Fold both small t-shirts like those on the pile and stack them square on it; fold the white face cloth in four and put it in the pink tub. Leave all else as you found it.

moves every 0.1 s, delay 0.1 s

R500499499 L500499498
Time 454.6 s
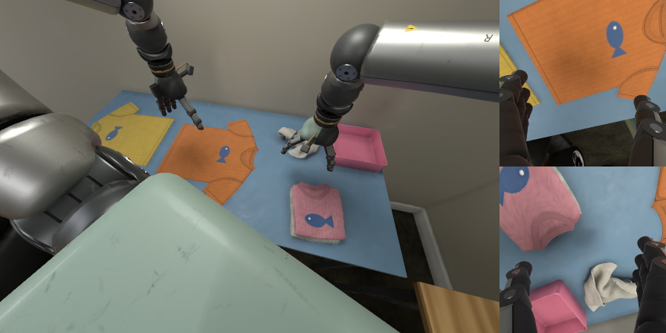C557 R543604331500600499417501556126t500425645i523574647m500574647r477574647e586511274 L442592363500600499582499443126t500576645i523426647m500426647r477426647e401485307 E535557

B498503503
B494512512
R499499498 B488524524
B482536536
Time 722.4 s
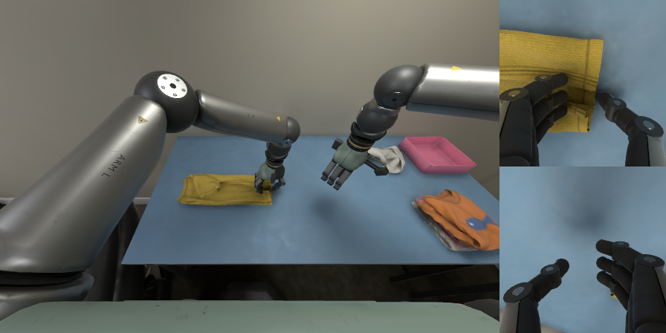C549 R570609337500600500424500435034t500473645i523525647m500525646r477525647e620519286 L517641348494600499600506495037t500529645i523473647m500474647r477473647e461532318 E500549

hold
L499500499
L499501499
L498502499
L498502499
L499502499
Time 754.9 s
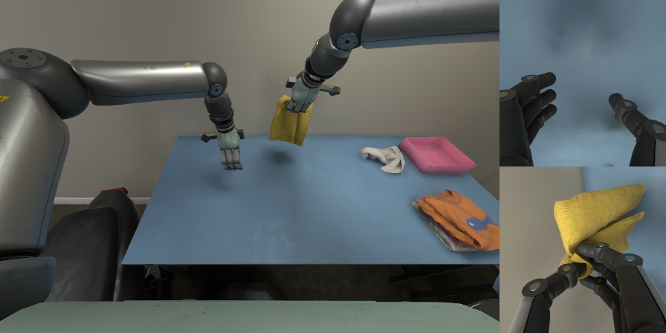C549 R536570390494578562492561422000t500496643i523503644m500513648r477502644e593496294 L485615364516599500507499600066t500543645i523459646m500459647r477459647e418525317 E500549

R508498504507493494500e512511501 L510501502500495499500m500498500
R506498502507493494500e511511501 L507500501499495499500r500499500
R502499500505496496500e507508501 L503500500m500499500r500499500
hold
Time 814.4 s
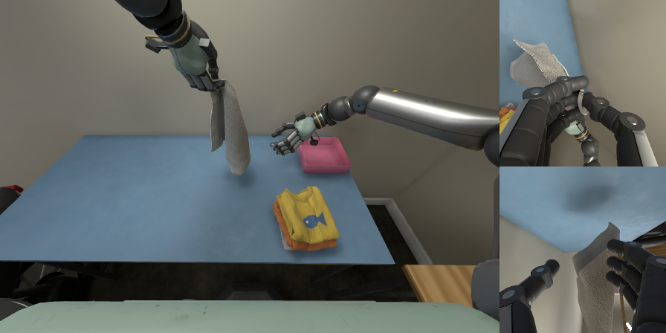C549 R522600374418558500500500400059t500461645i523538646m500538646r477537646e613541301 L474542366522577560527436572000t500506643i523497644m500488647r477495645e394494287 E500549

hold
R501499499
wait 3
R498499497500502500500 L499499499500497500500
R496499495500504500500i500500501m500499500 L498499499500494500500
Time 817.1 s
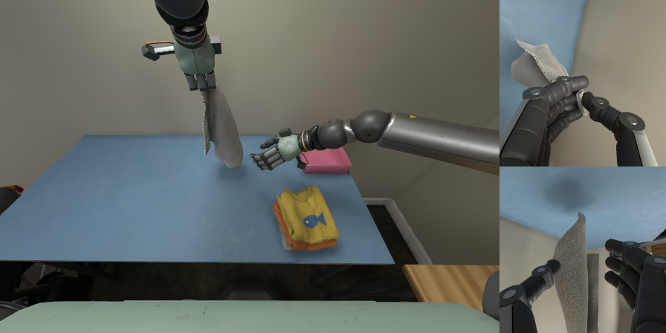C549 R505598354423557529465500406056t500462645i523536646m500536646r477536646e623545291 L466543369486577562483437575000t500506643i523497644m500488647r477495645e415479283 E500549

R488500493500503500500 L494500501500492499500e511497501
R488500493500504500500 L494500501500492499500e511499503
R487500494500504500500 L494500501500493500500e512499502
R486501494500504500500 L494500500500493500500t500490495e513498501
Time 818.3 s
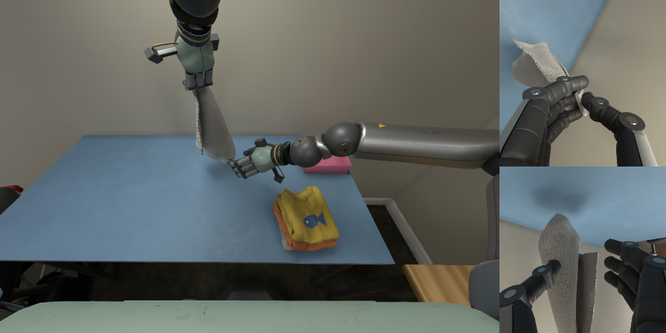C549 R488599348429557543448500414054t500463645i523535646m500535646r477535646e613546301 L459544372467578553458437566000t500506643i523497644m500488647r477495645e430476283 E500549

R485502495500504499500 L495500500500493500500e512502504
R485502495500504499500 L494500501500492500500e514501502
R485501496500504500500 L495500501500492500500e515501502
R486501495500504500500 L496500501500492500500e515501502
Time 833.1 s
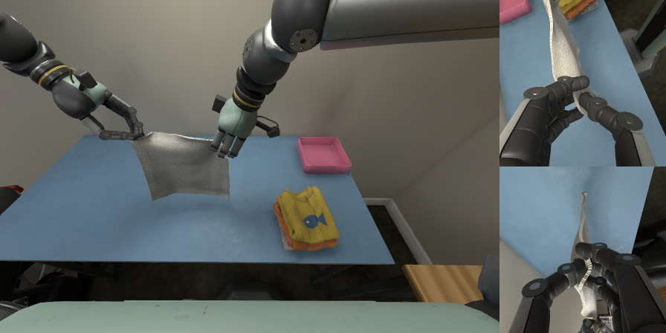C549 R480571332461592507488503401001t500495643i523501644m500514648r477502645e581496301 L424563335556582493463517409000t500504643i523498644m500487649r477496644e367510266 E500549

R501492491499495493500 L497508487495490493500i500501500
R501494492499495493500 L497507488495491494500
R502494493499496493500 L497505489496491494500
R502495494498496493500 L498504491495490493500
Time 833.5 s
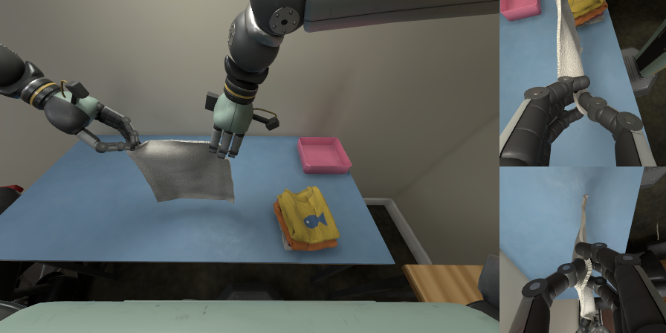C549 R481569329471596503495501400001t500495643i523501644m500514648r477502645e575491299 L423566330565576496478513403000t500504642i523499644m500487649r477496644e359521259 E500549

R501496495499496493500 L499503493495491494500
L500501496497495497500
L501500498500498499500
R503499499500500500500
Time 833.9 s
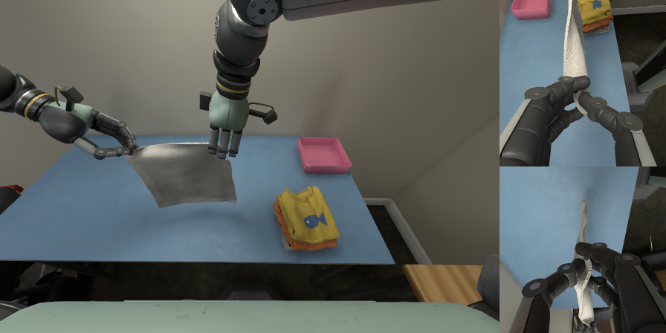C549 R481567327479598500500500400001t500495643i523501644m500514648r477502645e569487297 L422568328571571499489509401000t500504642i523499644m500487649r477496644e356530254 E500549

L502498499500500500500
R501499499
hold
hold
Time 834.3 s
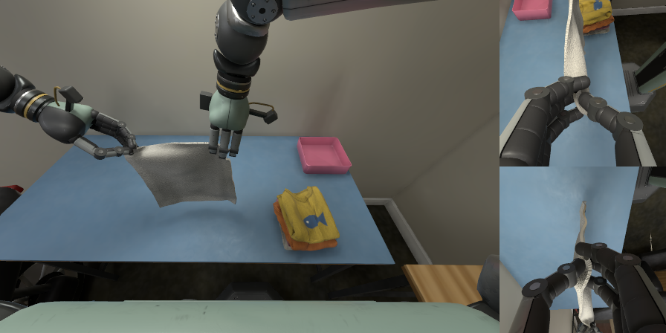C549 R481567327479598500500500400001t500495643i523501644m500514648r477502645e569487297 L422568328571571499490509401000t500504642i523499644m500487649r477496644e355530254 E500549

hold
hold
hold
hold
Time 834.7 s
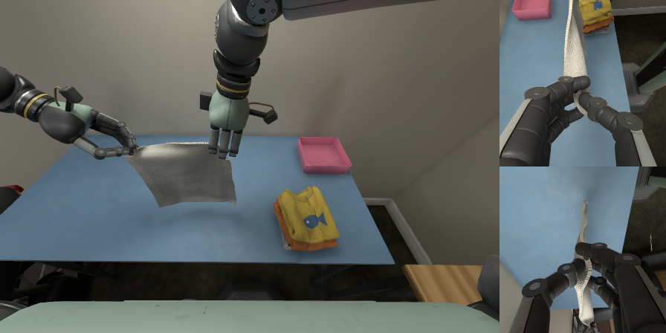C549 R481567327479598500500500400001t500495643i523501644m500514648r477502645e569487297 L422568328571571499490509401000t500504642i523499644m500487649r477496644e356530254 E500549

hold
hold
hold
hold
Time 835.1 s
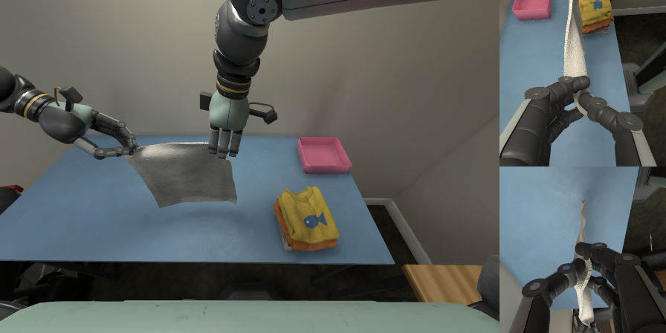C549 R481567327479598500500500400001t500495643i523501644m500514648r477502645e569487297 L422568328571571499490509401000t500504642i523499644m500487649r477496644e356530254 E500549

hold
hold
hold
hold
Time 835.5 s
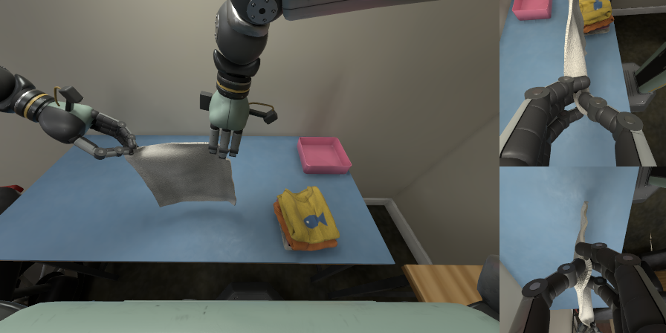C549 R481567327479598500500500400001t500495643i523501644m500514648r477502645e569487297 L422568328571571499490509401000t500504642i523499644m500487649r477496644e356530254 E500549

hold
hold
hold
hold
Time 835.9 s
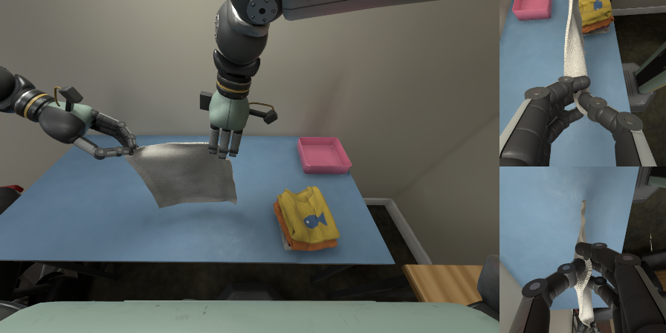C549 R481567327479598500500500400001t500495643i523501644m500514648r477502645e569487297 L422568328571571499490509401000t500504642i523499644m500487649r477496644e356530254 E500549

hold
hold
hold
hold
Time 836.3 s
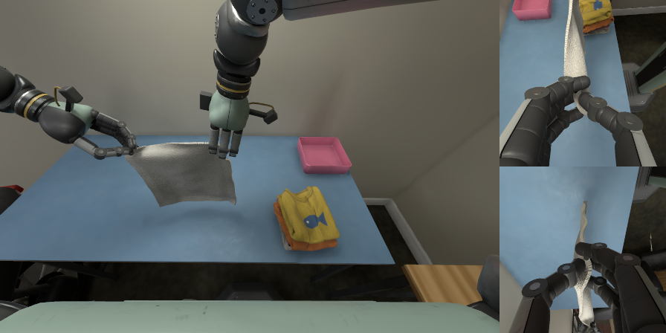C549 R481567327479598500500500400001t500495643i523501644m500514648r477502645e569487297 L422568328571571499490509401000t500504642i523499644m500487649r477496644e356530254 E500549

hold
hold
hold
hold
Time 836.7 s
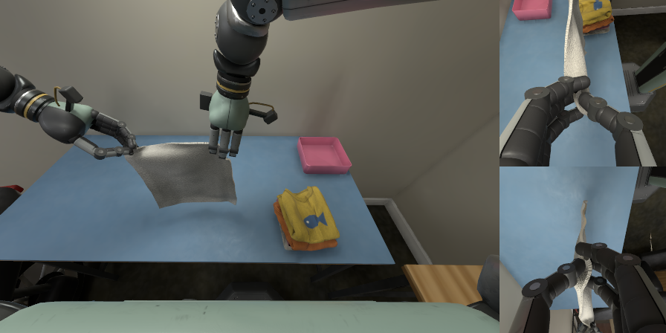C549 R481567327479598500500500400001t500495643i523501644m500514648r477502645e569487297 L422568328571571499490509401000t500504642i523499644m500487649r477496644e356530254 E500549

hold
hold
hold
hold
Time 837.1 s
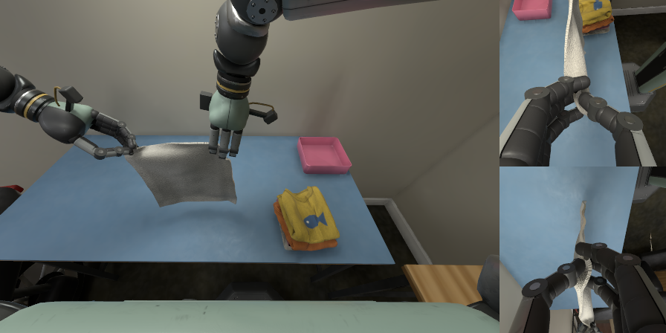C549 R481567327479598500500500400001t500495643i523501644m500514648r477502645e569487297 L422568328571571499490509401000t500504642i523499644m500487649r477496644e356530254 E500549

hold
hold
hold
hold
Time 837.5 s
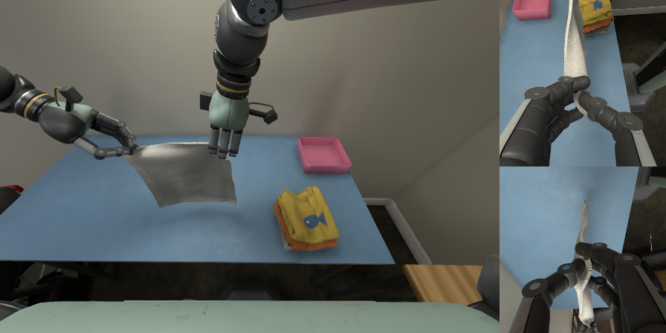C549 R481567327479598500500500400001t500495643i523501644m500514648r477502645e569487297 L422568328571571499490509401000t500504642i523499644m500487649r477496644e356530254 E500549

hold
hold
hold
hold
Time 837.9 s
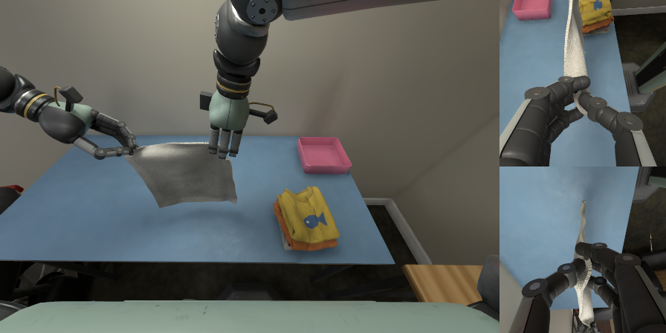C549 R481567327479598500500500400001t500495643i523501644m500514648r477502645e569487297 L422568328571571499490509401000t500504642i523499644m500487649r477496644e356530254 E500549

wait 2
R501503499 L501503499
R501506500 L501506500
R501509501 L501509501
R502512502 L501511501
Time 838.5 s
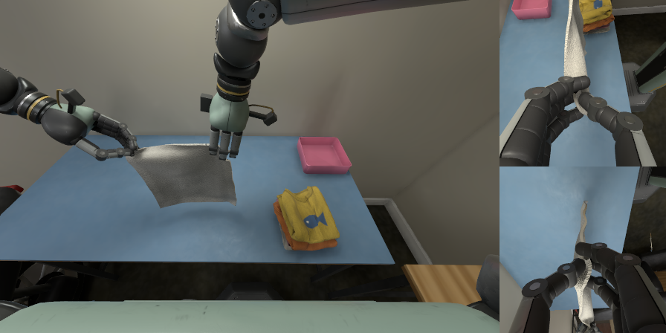C549 R481569328479598500500500400001t500495643i523501644m500514648r477502645e568488298 L422569328571571499490509401000t500504642i523499644m500487649r477496644e355531254 E500549

R502514502 L501513502
R502515502500500499500 L500514502
R501514503 L500514503
R501514503 L501514503
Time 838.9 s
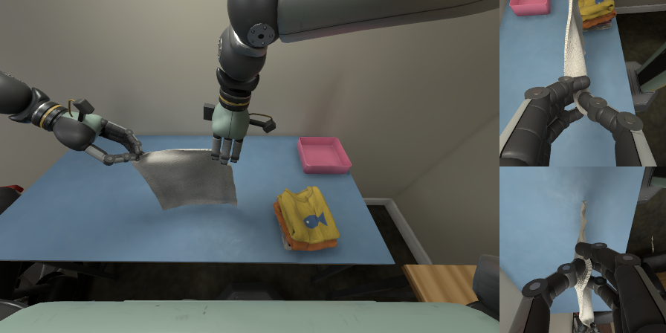C549 R481575329479598500500500400001t500495643i523501644m500514648r477502645e568491300 L422575329571571499490509401000t500504642i523499644m500487649r477496644e355532254 E500549

R501512504 L501512503
R502511504 L501510504501501501500
R502509505 L501508506
R502507508 L501506508
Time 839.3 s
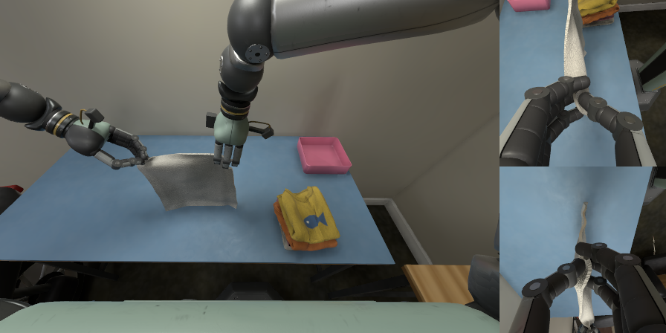C549 R481581331480598500500500400001t500495643i523501644m500514648r477502645e567494303 L422581331571571499489510401000t500504642i523499644m500487649r477496644e355533256 E500549

R501505510e494502502 L501505510
R501504512 L501505512500499500500e504500513
R501504514 L501504513e505500515
R501505515 L501504515e506497516
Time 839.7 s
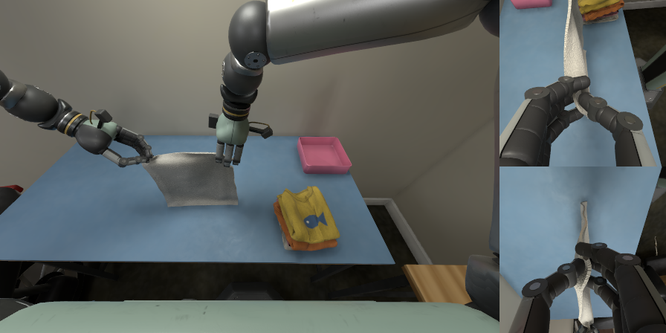C549 R481584336480598500500500400001t500495643i523501644m500514648r477502645e565495304 L422584336571571499489510401000t500504642i523499644m500487649r477496644e357532260 E500549

R502506516 L501504516
R502506516 L501506515
R502506515 L501507515
R502508515 L501507515
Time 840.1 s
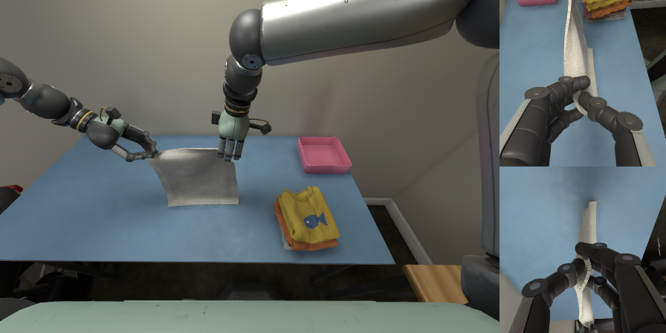C549 R481586343479598500500500400001t500495643i523501644m500514648r477502645e563497306 L422587343571571499489509401000t500504642i523499644m500487649r477496644e359530266 E500549

R501509516 L501509516
R501510516 L501510517
R502511517 L501511517
R502512518 L501511517
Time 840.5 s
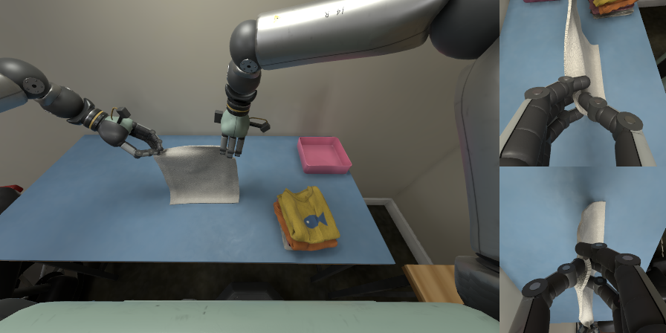C549 R481591350480598500500500400001t500495643i523501644m500514648r477502645e559500308 L422591351571571499489509401000t500504642i523499644m500487649r477496644e362529273 E500549

R502512518 L501511517
R501512517 L501511517
R502512517 L501512517
R501512516 L501512517
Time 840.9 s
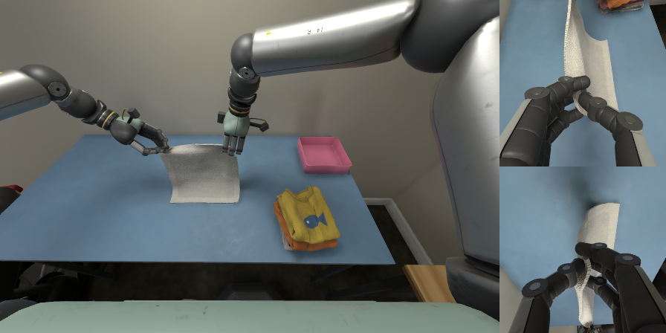C549 R482596359479598500500500400001t500495643i523501644m500514648r477502645e556505311 L422597359571571499489509401000t500504642i523499644m500487649r477496644e366530281 E500549

R501513517 L501512517
R502513517 L501512517
R502514517 L501513518
R502514518 L500514518
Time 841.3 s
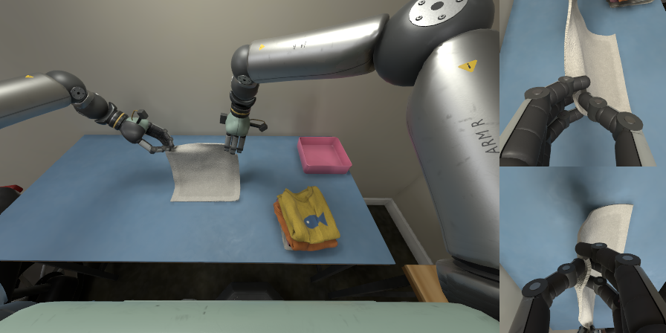C549 R482602367479598500500499400001t500495643i523501644m500514648r477502645e551510314 L422603367571571499489509401000t500504642i523499644m500487649r477496644e372531288 E500549

R501515518 L501515518
R501515518 L501515518
R502514517 L501514517
R502514516 L501513516
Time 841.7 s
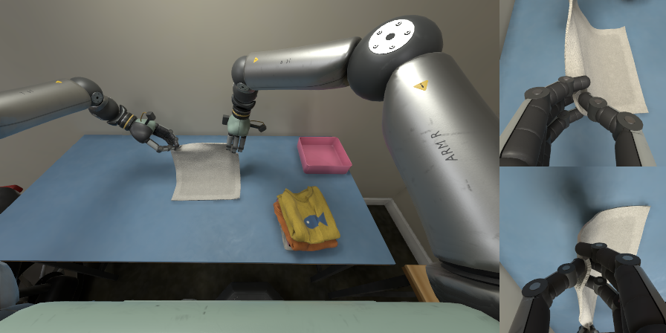C549 R482609375479598500500499400001t500495643i523501644m500514648r477502645e546517316 L422610375571571499489509401000t500504642i523499644m500487649r477496644e379535297 E500549

R502512514 L501511514
R501511512 L501510512
R501508510 L501508509
R501506507 L501506507
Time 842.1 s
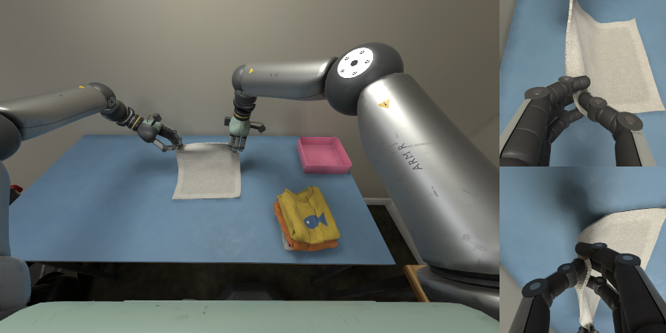C549 R482615382479598500500499400001t500495643i523501644m500514648r477502645e540524317 L422615382571571499489509401000t500504642i523499644m500487649r477496644e386539304 E500549

R502503503 L501503503
hold
hold
hold
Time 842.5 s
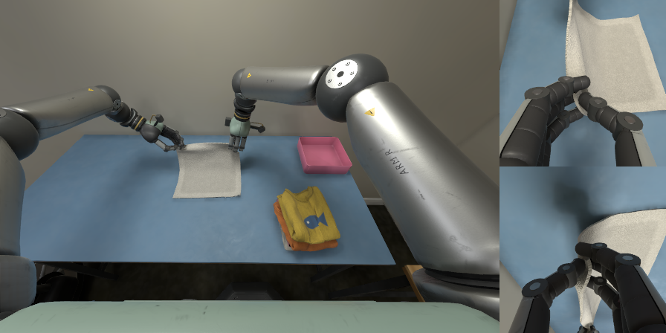C549 R482617384479598500500500400001t500495643i523501644m500514648r477502645e538527317 L422618385571571499489510401000t500504642i523499644m500487649r477496644e389541306 E500549

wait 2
R502499499
R503499498 L502498499
R503500498
R502499499500501500500
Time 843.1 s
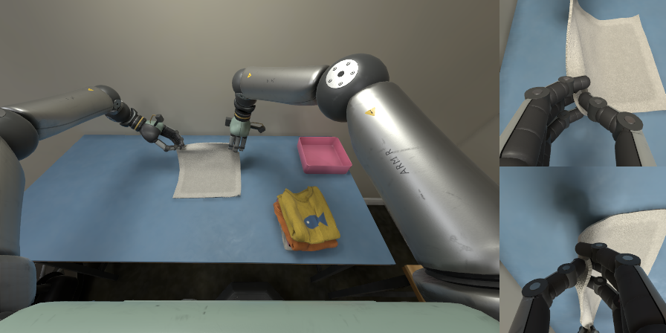C549 R482617384479598500500500400001t500495643i523501644m500514648r477502645e538527318 L422617385571571499489510401000t500504642i523499644m500487649r477496644e389541306 E500549

hold
hold
hold
R502499497 L501499497
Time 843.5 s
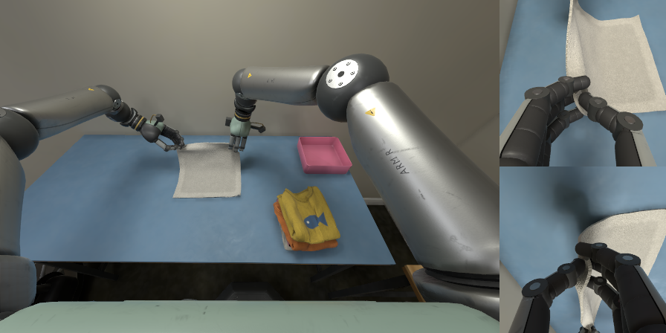C549 R482617384479598500499500400001t500495643i523501644m500514648r477502645e538527318 L422617385571571499489510401000t500504642i523499644m500487649r477496644e389540306 E500549

R502500494503500499500 L501499494502499501500
R501499491506500498500 L501499491505499503500
R501498487507501497500 L500499487506498503500e478496480
R501498485507501498500e511494501 L501499484506498503500
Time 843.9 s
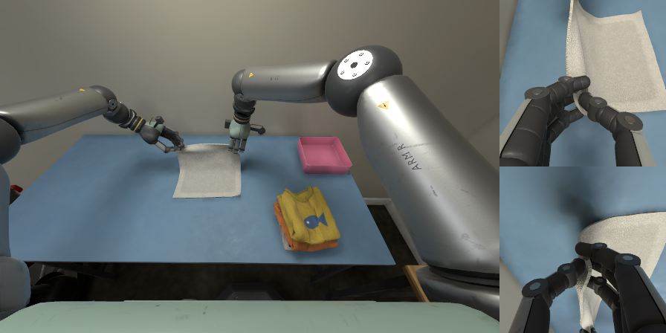C549 R482618382481598505499505400001t500495643i523501644m500514648r477502645e541524317 L422618383569572503490514402000t500504642i523499644m500487649r477496644e384540302 E500549

R501499484507501498500 L501499483506498503500
R502500483507501498500 L502499483505498503500
R501500483507500498500 L502499484505499503500
R501500484507500498500 L501500484506499503500
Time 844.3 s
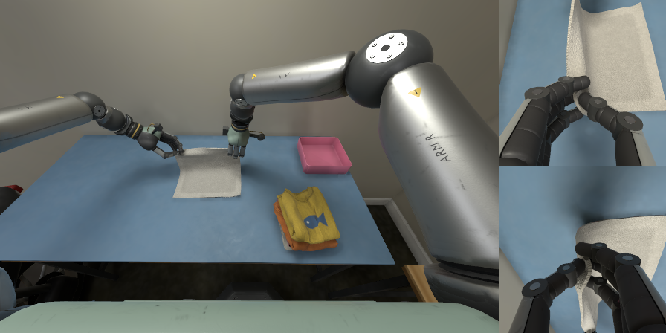C549 R482618376485597516498516401001t500495643i523501644m500514648r477502645e548520317 L423618376565575512492522403000t500504642i523499644m500487649r477496644e373539292 E500549

R501500485507501497500 L501500484506498503500
R501501485507501497500 L501502485506498503500
R501503485507501498500 L501503486506498504500
R501504486507501498500 L502504486506498504500
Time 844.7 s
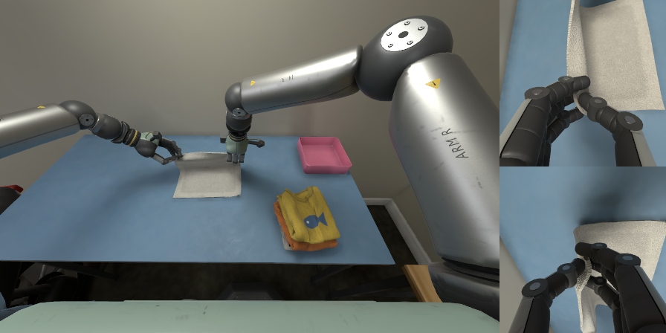C549 R483619370489596527498527404001t500494643i523501644m500514648r477502645e550516316 L423619370561576520494531405000t500503642i523499644m500487649r477496644e366540282 E500549

R501505485507501498500 L502504486506498504500
R501506485507501498500 L501505485506498504500
R501507486507501498500 L501506485506498504500
R501508486507501498500 L501507486506498504500
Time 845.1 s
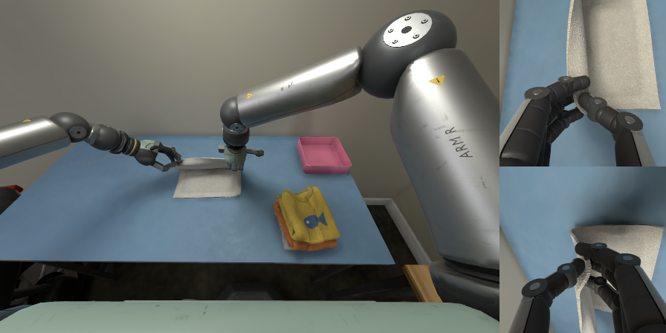C549 R483621364492592537498537407001t500494643i523501644m500514648r477502645e549515316 L423621365556577530495539408000t500503642i523499644m500486649r477496644e361542274 E500549

R501508486507501498500 L501507487506498504500
R501508486507501497500 L501507486506498504500
R501507486507501497500 L501507486506498504500
R501508486507501498500e484502498 L501508486506498504500
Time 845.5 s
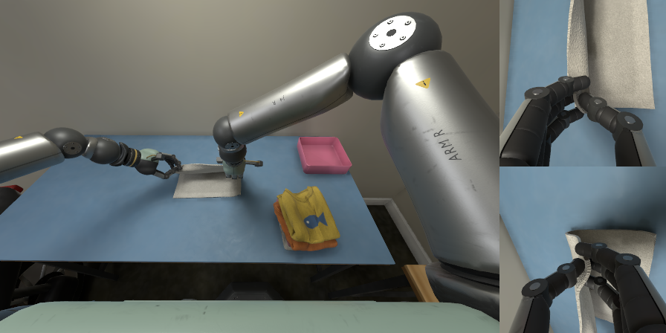C549 R483625359496588547498547412001t500494644i523501643m500514648r477502645e545515315 L423625359550577538495547412000t500503642i523499644m500486649r477496644e357545266 E500549

R501509486507500499500 L501508487506498503500
R501509486507500499500e487510501 L501508486505498503500
R501509487507501498500e489517504 L501508487505498503500
R501509488507501498500e491522506 L501509488505497503500
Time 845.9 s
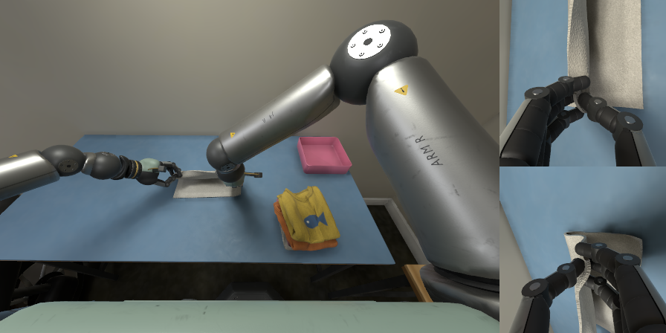C549 R483629353498583556499556417001t500494644i523500643m500513648r477502645e539517315 L423629354545576546495554416000t500503642i523499644m500486649r477496644e355547259 E500549

R501510488507501498500e487522504 L501509488505497503500
R501509488507501498500e486519502 L501508488505498503500
R501507489e488512500 L500507489504499502500
R501507490 L501507490
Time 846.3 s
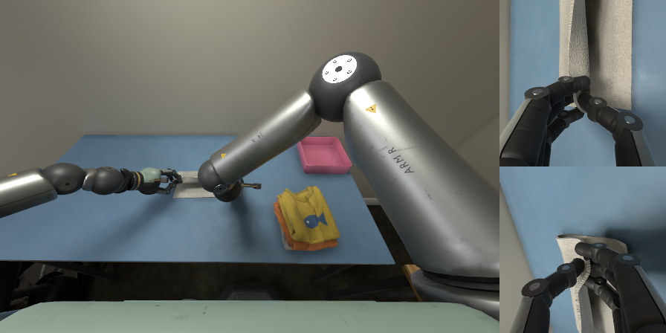C549 R483633349500577564500564423001t500494644i523500643m500513648r477502645e534526317 L423633349540574553496560420000t500503642i523499644m500486649r477496644e354550254 E500549

R501508491 L501507491
R501507492 L501506492
R501506493 L500506492
R501506492 L500505493
